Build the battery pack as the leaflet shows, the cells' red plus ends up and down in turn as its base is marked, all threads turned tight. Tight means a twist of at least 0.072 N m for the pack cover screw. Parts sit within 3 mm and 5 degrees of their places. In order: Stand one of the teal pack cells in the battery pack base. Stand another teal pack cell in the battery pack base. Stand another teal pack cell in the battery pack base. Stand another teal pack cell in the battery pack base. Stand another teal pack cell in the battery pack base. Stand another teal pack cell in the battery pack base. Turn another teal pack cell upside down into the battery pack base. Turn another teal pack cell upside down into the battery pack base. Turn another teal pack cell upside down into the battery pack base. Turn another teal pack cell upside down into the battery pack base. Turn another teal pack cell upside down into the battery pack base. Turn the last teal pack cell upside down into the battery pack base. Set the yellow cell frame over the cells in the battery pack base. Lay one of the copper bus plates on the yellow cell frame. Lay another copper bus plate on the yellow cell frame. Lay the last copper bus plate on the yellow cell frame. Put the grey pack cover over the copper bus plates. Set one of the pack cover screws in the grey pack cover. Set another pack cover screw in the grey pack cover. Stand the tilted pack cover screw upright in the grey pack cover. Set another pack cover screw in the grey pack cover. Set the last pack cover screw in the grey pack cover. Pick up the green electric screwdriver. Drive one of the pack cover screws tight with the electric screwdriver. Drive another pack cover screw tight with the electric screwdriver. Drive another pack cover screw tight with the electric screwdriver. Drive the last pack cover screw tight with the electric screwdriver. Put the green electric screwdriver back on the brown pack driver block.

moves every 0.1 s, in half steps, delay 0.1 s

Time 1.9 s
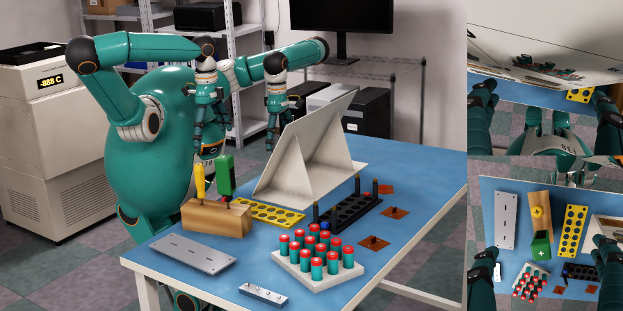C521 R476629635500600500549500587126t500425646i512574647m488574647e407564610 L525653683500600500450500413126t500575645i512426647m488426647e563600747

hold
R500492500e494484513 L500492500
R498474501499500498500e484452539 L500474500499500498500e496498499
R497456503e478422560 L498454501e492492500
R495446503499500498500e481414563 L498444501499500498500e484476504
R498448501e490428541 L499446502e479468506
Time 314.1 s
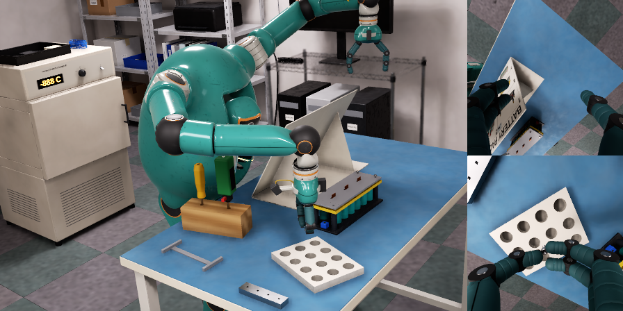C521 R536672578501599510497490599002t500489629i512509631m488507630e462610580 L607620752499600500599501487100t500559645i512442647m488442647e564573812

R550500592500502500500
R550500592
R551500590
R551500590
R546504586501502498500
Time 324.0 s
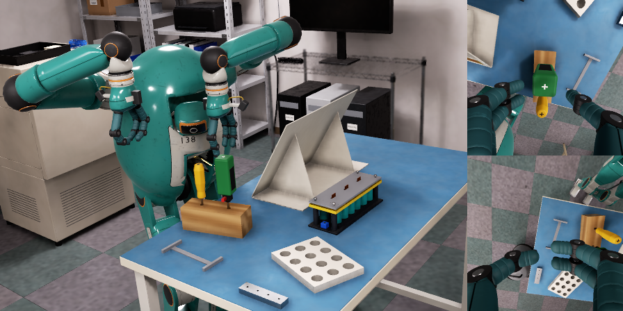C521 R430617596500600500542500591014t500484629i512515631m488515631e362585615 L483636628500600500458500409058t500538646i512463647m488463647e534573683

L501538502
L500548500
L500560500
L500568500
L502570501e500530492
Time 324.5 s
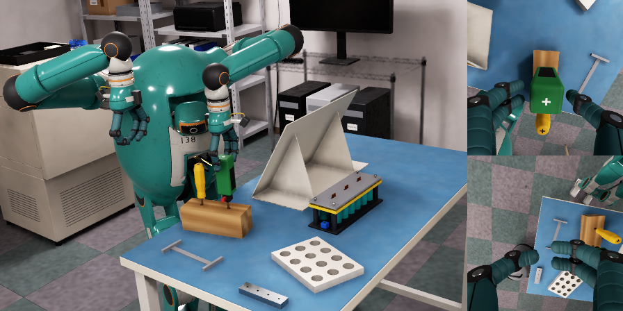C521 R430617596500600500542500591014t500484629i512515631m488515631e362585615 L483649629500600501457501410058t500538646i512463647m488463647e535578681

L500568500
L500552500
L500540500
L500528500
L500520500
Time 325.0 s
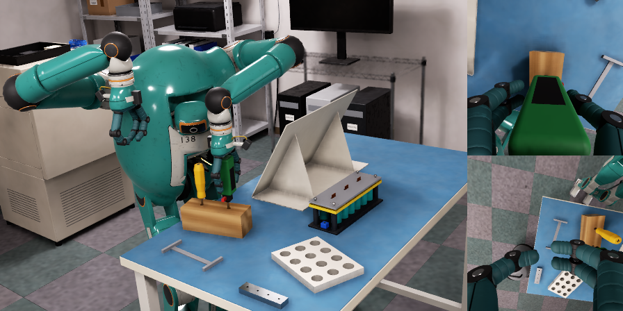C521 R430617596500600500542500591014t500484629i512515631m488515631e362585615 L483663629500600501457501410058t500538646i512463647m488463647e535586679

L500510500
hold
hold
Lt500495500i500505500m500505500
hold
Lt500495500i500505500m500505500
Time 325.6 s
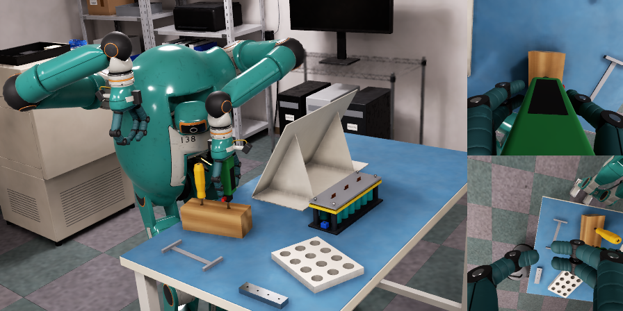C521 R430617596500600500542500591014t500484629i512515631m488515631e362585615 L483665629500600501457500410051t500535646i512466647m488466647e535587679

Lt500495500i500505500m500505500
Lt500495500i500505500m500505500
Lt500495500i500505500m500505500
Lt500495500i500505500m500505500
Lt500499500i500505500m500505500
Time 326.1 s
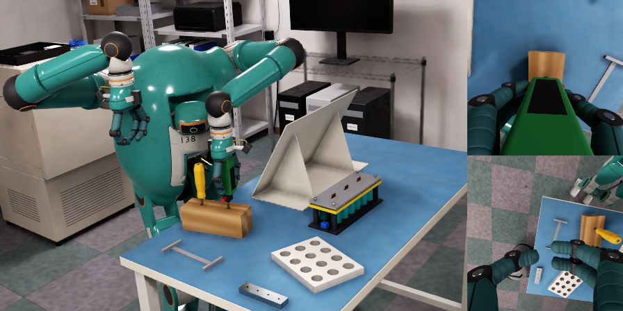C521 R430617596500600500542500591014t500484629i512515631m488515631e362585615 L483665629500600501457500410040t500529646i512472647m488472647e535587679

Lt500495499i500504499m500504499
Lt500485495i500510497m500510497
Lt500476492i500516495m500516495
Lt500475490i500518494m500518494
L500492500t500475491i500519494m500519494
L500476500
L500454500
L500432500
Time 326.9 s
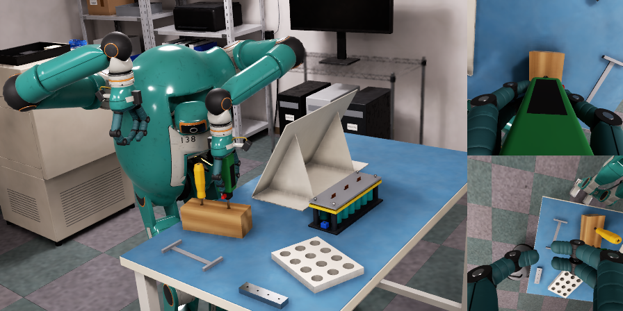C521 R430617596500600500542500591014t500484629i512515631m488515631e362585615 L483662629500600501457500410036t500527645i512474647m488474646e535586679

L502414501
L508402500
L530418503
R500500500 L567456505
L596484507
